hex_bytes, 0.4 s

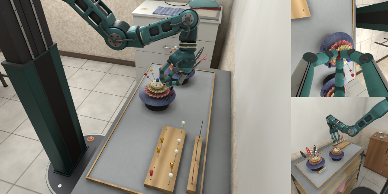R 79 484 697, -44 89 14, -49 -37 79, 7, tips 0 -13 151, 9 5 152, -10 6 152. Base. Camera 675, -1 63 78, 100 1 0

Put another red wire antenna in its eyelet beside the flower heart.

58A92277771590B6CEFFF800800800800800800800800800800800800
